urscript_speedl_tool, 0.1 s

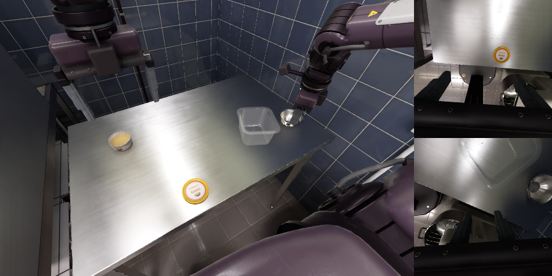R 295 381 453, 2 99 11, 48 -11 87, 38. L -159 201 276, 0 100 0, 87 0 49, 110. Camera 601, 0 73 68, 100 0 0

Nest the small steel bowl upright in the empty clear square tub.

speedl(in_tool([-0.060, 0.141, 0.108, -0.08, 0.07, -0.66]), a=5) # right
rq_move(166) # right
speedl(in_tool([0.000, 0.000, 0.000, 0.00, 0.00, 0.00]), a=5) # left
rq_move(0) # left
